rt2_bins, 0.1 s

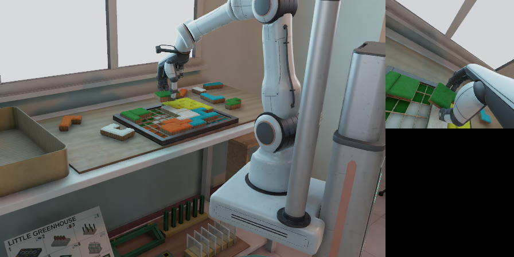R 613 -220 105, -1 -2 -100, 85 -53 0, 63, tips 21 23 177, 33 108 178, 9 108 178, -14 61 79, -31 59 73. Base. Camera -276 1069 570, 47 -80 -37, -85 -52 4

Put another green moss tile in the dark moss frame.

0 135 136 125 128 128 142 164 128 128 128 128 128 128 128 128 128 128 128 128 128 128 128 128 128 128
